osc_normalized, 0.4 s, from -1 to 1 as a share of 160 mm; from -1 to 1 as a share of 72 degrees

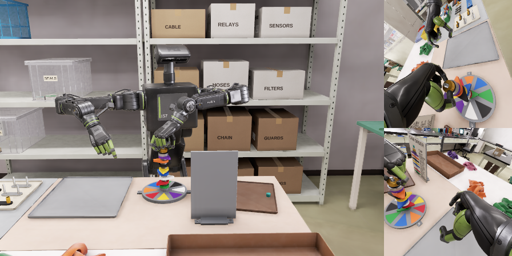R 453 -321 202, -6 37 -93, 98 17 0, 40, tips 15 9 115, 15 85 116, 6 44 74, -10 40 66, -21 39 60. L 455 -114 196, 0 0 -100, -25 97 0, 15, tips 17 -25 107, 18 -67 108, 6 -44 64, -10 -41 57, -21 -40 52. Base. Camera 1701 -311 642, -93 24 -26, 25 97 0

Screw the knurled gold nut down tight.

[0.000, 0.000, 0.000, 0.000, 0.000, 0.000, 0.17, 0.000, 0.000, 0.000, 0.000, 0.000, 0.000, 0.000, 0.000, 0.000, 0.000, 0.000, 0.000, 0.000, 0.000, 0.000, -0.003, -0.009, -0.006, -0.006, 0.004, -0.545, 0.99, 0.002, 0.006, 0.000, -0.002, -0.007, 0.002, 0.000, 0.000, 0.000, 0.002, -0.011, -0.005, -0.002, -0.007, -0.007, 0.000, 0.000, 0.000]
